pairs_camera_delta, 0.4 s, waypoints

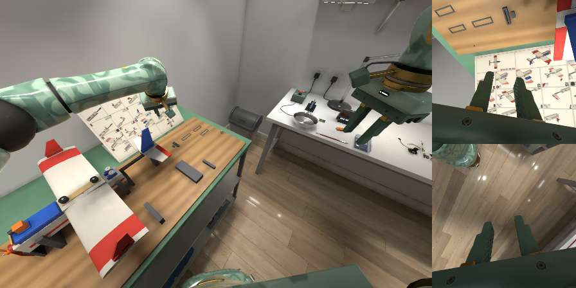R 347 -26 356, 0 69 72, -14 -71 69, 32. L -215 -130 587, -20 26 94, -92 29 -27, 31. Base. Head -8 46. Camera 563, 0 -69 -72

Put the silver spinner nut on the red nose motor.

R: position x=+5 y=+0 z=+4 rotation rx=-0.1 ry=-0.2 rz=+0.2 | L: position x=+5 y=+0 z=+2 rotation rx=-0.1 ry=-0.1 rz=+0.2 | base forward=+33 left=-32 turn_left=-7.1
